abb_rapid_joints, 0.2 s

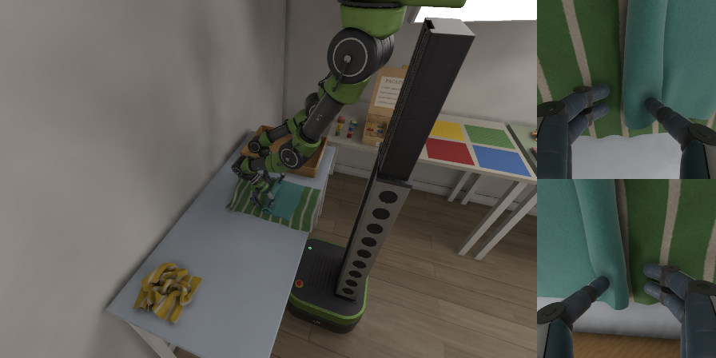R joints -17 20 40 13 -106 15, 397 -91 827, -15 0 -99, 99 0 -15, 38, tips 0 -28 145, 12 27 147, -12 27 147. L joints -17 17 43 13 -107 16, 389 93 827, -15 0 -99, -99 0 15, 39, tips 0 29 145, 12 -28 147, -12 -27 146. Torso joints 844. Base. Camera 53 902 1760, 27 -70 -66, -93 -36 0
T_ROB_R: MoveAbsJ [-17.3,19.6,39.8,13.3,-105.9,15.4], vmax, fine, tool0;
T_ROB_R: g_MoveTo 38.4;
T_ROB_R: Set_thumb [0.0,-28.1,145.4];
T_ROB_R: Set_index [11.5,27.4,146.6];
T_ROB_R: Set_middle [-11.5,27.4,146.7];
T_ROB_L: MoveAbsJ [-17.4,17.4,43.3,13.3,-107.3,15.6], vmax, fine, tool0;
T_ROB_L: g_MoveTo 39.1;
T_ROB_L: Set_thumb [0.0,28.7,145.4];
T_ROB_L: Set_index [11.5,-27.5,146.8];
T_ROB_L: Set_middle [-11.5,-27.4,146.4];
Set_torso [843.8];
Set_base [0.0,0.0,0.0];

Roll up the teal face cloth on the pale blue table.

T_ROB_R: MoveAbsJ [-17.3,20.7,37.7,13.3,-106.2,15.4], vmax, fine, tool0;
T_ROB_R: Set_thumb [0.0,-28.6,145.4];
T_ROB_R: Set_index [11.5,27.6,146.2];
T_ROB_R: Set_middle [-11.5,27.1,146.2];
T_ROB_L: MoveAbsJ [-17.2,18.2,41.7,13.5,-107.8,15.3], vmax, fine, tool0;
T_ROB_L: g_MoveTo 39.3;
T_ROB_L: Set_thumb [0.0,28.6,145.6];
T_ROB_L: Set_index [11.5,-27.9,146.7];
T_ROB_L: Set_middle [-11.5,-27.0,146.3];
